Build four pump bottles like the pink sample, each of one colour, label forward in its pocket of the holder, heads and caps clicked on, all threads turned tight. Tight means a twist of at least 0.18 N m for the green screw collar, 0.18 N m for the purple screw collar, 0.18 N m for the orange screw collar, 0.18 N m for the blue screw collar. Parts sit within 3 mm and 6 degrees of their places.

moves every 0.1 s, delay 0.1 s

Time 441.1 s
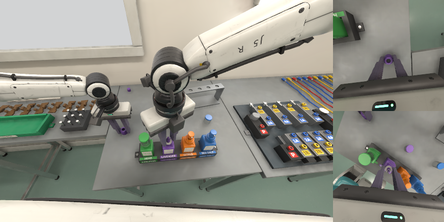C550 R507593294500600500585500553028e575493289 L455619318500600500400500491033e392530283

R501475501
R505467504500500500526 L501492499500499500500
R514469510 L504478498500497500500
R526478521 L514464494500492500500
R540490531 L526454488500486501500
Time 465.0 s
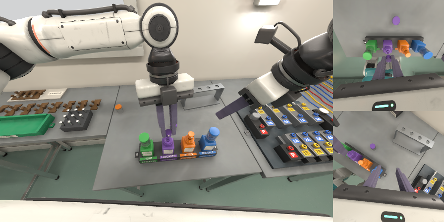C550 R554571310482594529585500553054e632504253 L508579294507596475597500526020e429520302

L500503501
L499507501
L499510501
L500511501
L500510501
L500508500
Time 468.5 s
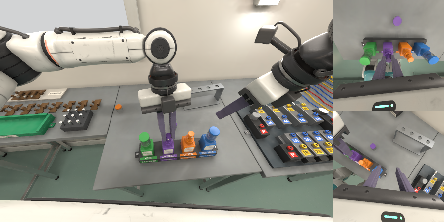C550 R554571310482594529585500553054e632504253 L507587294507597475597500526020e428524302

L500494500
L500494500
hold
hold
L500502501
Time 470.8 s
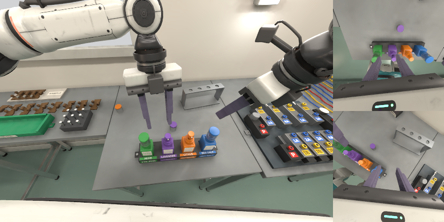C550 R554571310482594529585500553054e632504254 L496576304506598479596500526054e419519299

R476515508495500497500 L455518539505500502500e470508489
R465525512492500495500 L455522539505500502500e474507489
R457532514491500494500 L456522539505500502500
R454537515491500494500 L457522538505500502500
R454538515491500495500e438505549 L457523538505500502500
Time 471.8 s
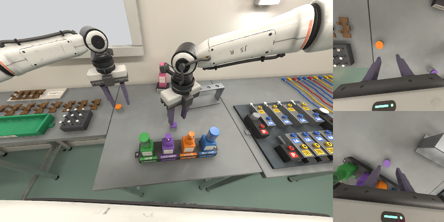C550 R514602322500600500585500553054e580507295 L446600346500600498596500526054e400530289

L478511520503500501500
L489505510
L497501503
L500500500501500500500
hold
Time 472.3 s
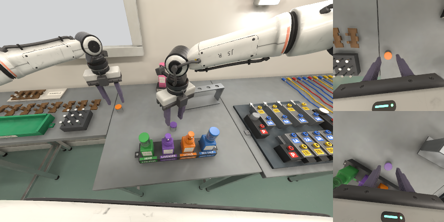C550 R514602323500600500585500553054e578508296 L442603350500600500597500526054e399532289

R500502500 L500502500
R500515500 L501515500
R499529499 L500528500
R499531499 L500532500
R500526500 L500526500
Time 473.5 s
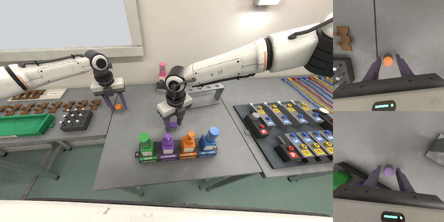C550 R514616322500600500585500553054e576515298 L442616350500600500597500526054e399538289

hold
hold
hold
R500498500
R500484498
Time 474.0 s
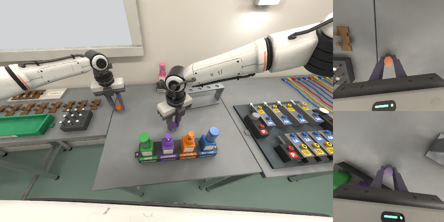C550 R514616322500600500585500553030e576515298 L442616350500600500597500526030e399538289

R499467494
R496451485
R494441477e507465485
R494437474e506463482
R494440472e504467482
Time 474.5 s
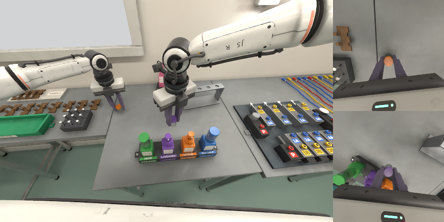C550 R512589314500600501585500553030e580499292 L442616350500600500597500526030e399538289

R493453469e502473484
R492469466
R491487466
R492499469
R495503481
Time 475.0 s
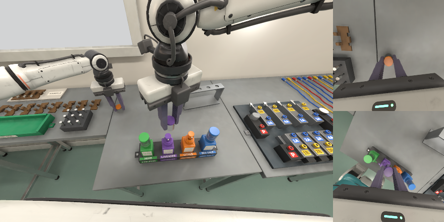C550 R508575296500600500585499553030e579489285 L442616350500600500597500526030e399538289

hold
hold
hold
R500506500
R500513499
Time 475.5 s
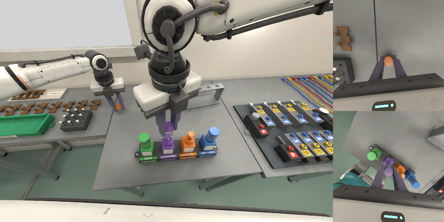C550 R507576294500600500585500553030e579489286 L442616350500600500597500526030e399538289

R500518499
R500519500
R500517500
R500514500
R500510500
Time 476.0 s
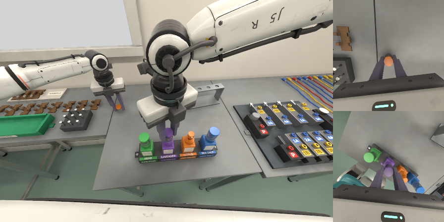C550 R507586294500600500585500553031e577492288 L442616350500600500597500526030e399538289

R500508500
R500507500
R500506500
R500504500
hold
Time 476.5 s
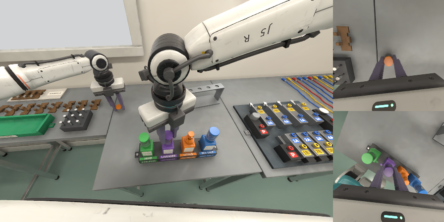C550 R507588294500600500585500553032e577493289 L442616350500600500597500526030e399538289

hold
R500507500
R500510500 L500500500
R500513500
R500515500
R500515501
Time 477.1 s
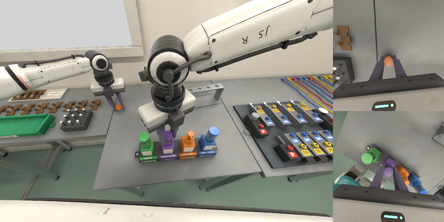C550 R507589295500600500585500553033e576494290 L442616350500600500597500526030e399538290

L499501501500500500500
hold
hold
R500507500
R500502500
R500498500
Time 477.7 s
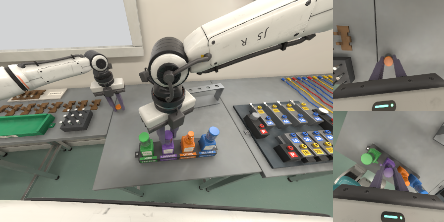C550 R507589294500600500585500553032e577494289 L442616350500600500597500526030e399538289

R500494500e501495497
R500494500
hold
hold
hold
R500502500
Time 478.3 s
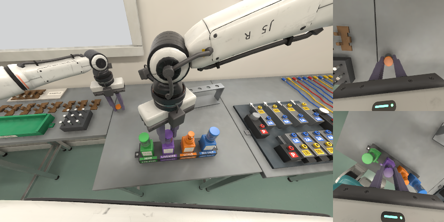C550 R507587294500600500585500553032e577492289 L442616350500600500597500526030e399538289

R500504500
R500505500
R500504500500500500516
hold
hold
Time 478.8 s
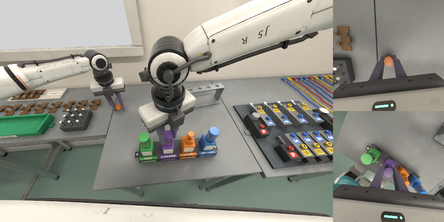C550 R507589294500600500585500553032e576493289 L442616350500600500597500526030e399538289

hold
hold
hold
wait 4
R500498500 L501498500
R501486500 L505487498
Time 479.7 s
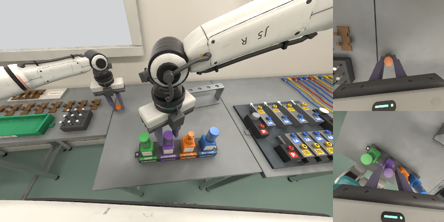C550 R507589294500600500585500553048e576493289 L442616350500600500597500526030e399538289

R502473500 L511475493e499487500
R509470500e505493494 L524470484e501484501
R519474500e523491488 L537471475e505485504
R536483500e539494483 L546472470
R552490500e551501480 L550471468
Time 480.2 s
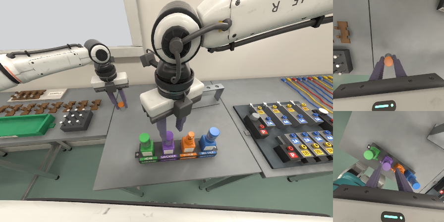C550 R513576294500600500585500553048e588489283 L455603342500600501597500526030e401530290

R559493500e557507476 L551471467
R562494500e557511471 L550472467
R563495500e556515467 L550472467
R563494500e552518463 L551471467
R563494499e548522460 L550472467
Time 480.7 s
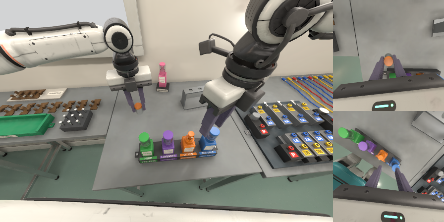C550 R546572295499600500585501553048e619496266 L482587324500600501597500526030e415521297

R563495500e542526459 L550473467
R561495500e535528461 L551474467
R557495500e528527464 L551477467
R546496500e519522472 L551487467
R534497501e511516482 L549499468
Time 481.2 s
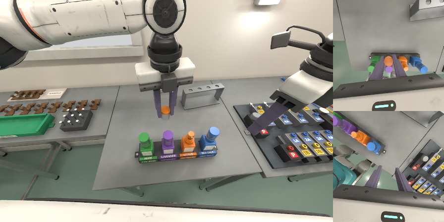C550 R580569295499600500585501553048e637510246 L513573304499600500597501526030e439512302

R518498501e505507491 L540506474
R506499501 L529508482
L514506491
L504502498
hold
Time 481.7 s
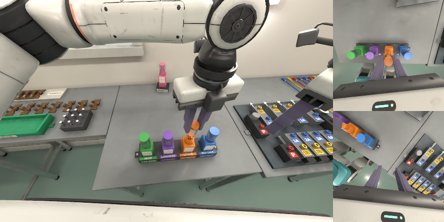C550 R585569295500600500585500553048e639512244 L526575296500600500597500526030e452512302

hold
L500506501
L500513502
L500518501
L500519500
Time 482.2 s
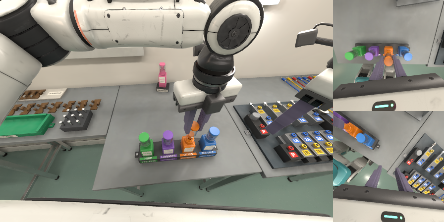C550 R585569295500600500585500553048e639512244 L527579297500600500597500526030e452515303

L499517500
L500513500
L500510500
L500508500
L500507500
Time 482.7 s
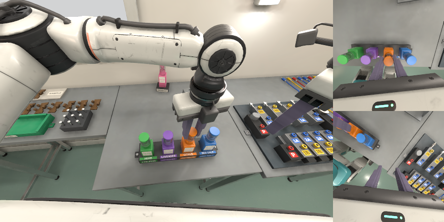C550 R585569295500600500585500553048e639512244 L527587296500600500597500526032e452518303

L500506500
L500504500
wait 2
L500506500
L500510500
L500513500e502501500
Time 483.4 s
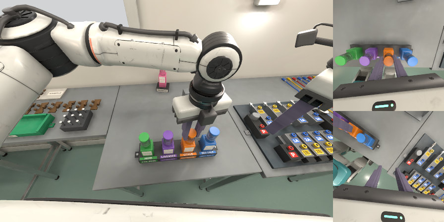C550 R585569295500600500585500553048e639512244 L527588297500600500597500526033e452519304

L500515500e502502500
Le500506501
hold
hold
L500508500
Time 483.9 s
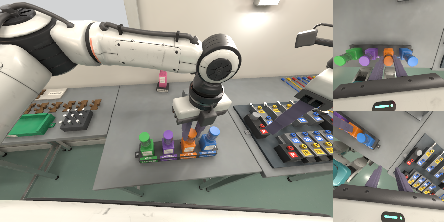C550 R585569295500600500585500553048e639512244 L527589297500600500597500526033e452518304

L500503500
L500498500
R500500500 L500494500
L500494500
hold
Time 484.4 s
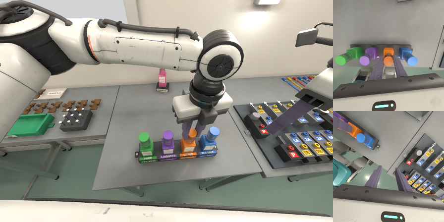C550 R584569295500600500585500553048e639512244 L527587296500600500597500526033e452518303

hold
hold
L500502500
L500504500
L500505500
L500503500500500500515
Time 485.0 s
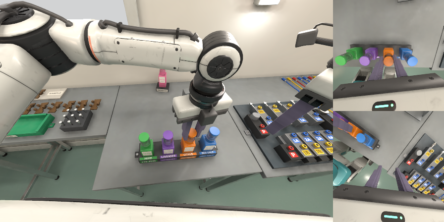C550 R584569295500600500585500553048e639512244 L527588296500600500597500526033e452518303

hold
L500501500
hold
hold
hold
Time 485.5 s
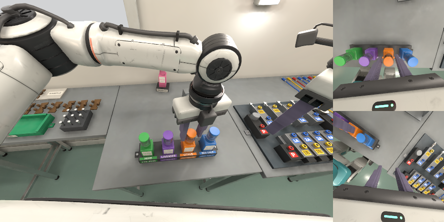C550 R584569295500600500585500553048e639512244 L527589296500600500597500526048e452519303

L500498499
L499485499
L497471500
L489464502
L478463501e479479495
L463464502
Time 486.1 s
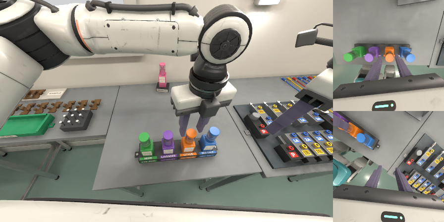C550 R584569295500600500585500553048e638512244 L523576297500600500597500526048e446511302

L452466502
L449468503
L451470502
L460476502
L472483501e476494490
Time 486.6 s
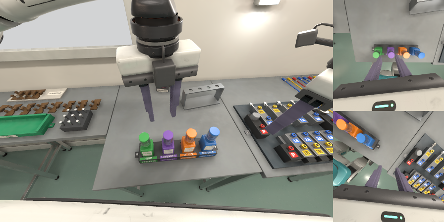C550 R585569295500600500585500553048e639512244 L498558298501600501596499526048e423507297

L485491501
hold
hold
hold
hold
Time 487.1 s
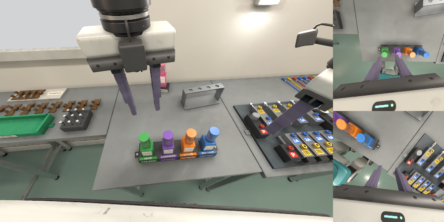C550 R584569295500600500585500553048e639512244 L493555298500600500597500526048e420506295

hold
hold
hold
hold
hold
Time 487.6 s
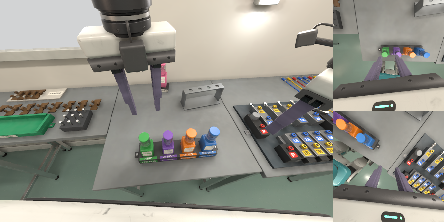C550 R584569295500600500585500553048e639512244 L493555298500600500597500526048e420506295

hold
hold
hold
hold
hold
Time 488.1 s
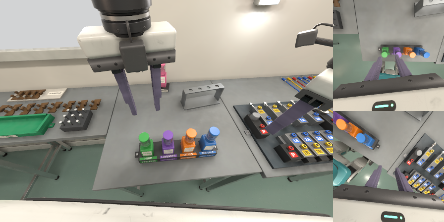C550 R584569295500600500585500553048e639512244 L493555298500600500597500526048e420506295

done
